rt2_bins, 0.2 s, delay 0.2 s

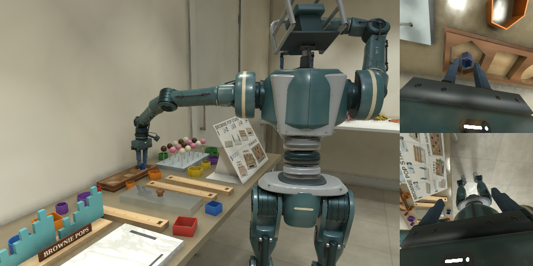R 289 2 501, 0 0 -100, 0 -100 0, 110. L 268 744 54, -3 3 -100, -95 31 4, 34. Base. Camera -1134 162 527, 96 19 -21, 19 -98 -2

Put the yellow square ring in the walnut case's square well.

0 128 128 128 128 128 128 0 129 116 160 125 128 138 170 128 128 128
